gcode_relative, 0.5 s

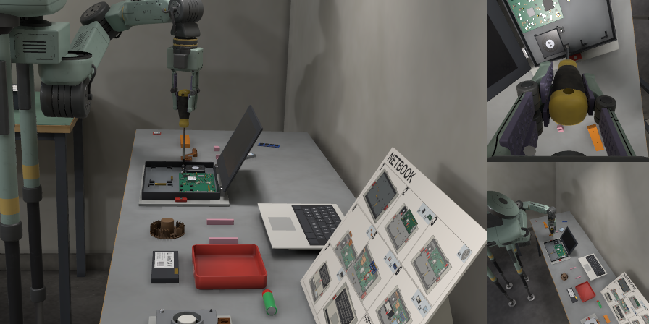R 524 58 192, 0 0 -100, -94 33 0, 31. Base. Camera 486 -1881 592, 10 96 -28, 99 -9 4

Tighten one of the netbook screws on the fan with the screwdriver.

G91 G1 X-2.3 Y-1.9 Z0.0 A0.0 B-0.1 C56.0 S21.3
